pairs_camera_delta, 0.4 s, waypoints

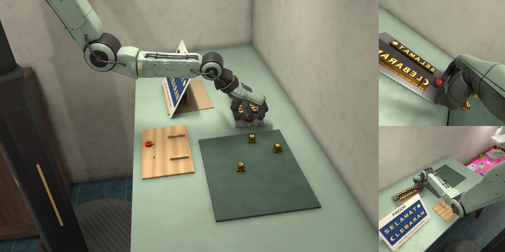R 212 -20 1302, 8 82 56, 100 -8 -2, 7, tips 22 37 129, 24 73 130, 8 53 89, -13 49 79. Base. Camera 757, -8 -82 -56

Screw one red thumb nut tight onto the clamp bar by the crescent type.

position x=-2 y=-9 z=-6 rotation rx=+0.0 ry=+0.0 rz=+0.0 grip=+9 thumb thumb_x=+0 thumb_y=-6 thumb_z=+0 index index_x=-2 index_y=+9 index_z=+0 middle middle_x=+0 middle_y=+0 middle_z=+0 ring ring_x=+0 ring_y=+0 ring_z=+0 | base forward=+0 left=+0 turn_left=+0.0
